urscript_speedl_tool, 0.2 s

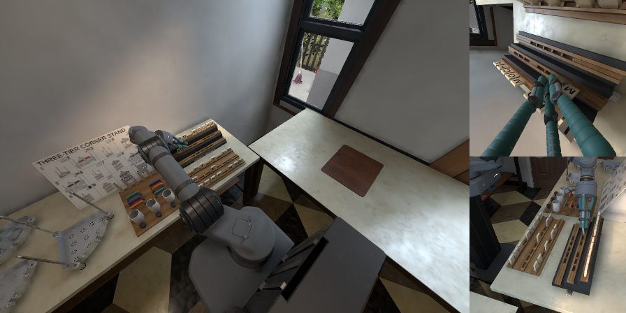R -319 712 705, 44 74 51, 23 46 -86, 10. Base. Camera 824, 0 76 65, 100 0 0

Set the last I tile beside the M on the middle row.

speedl(in_tool([-0.018, -0.007, 0.002, 0.05, 0.08, 0.00]), a=5)
rq_move(239)
set_base([0.000, 0.000, 0.00])
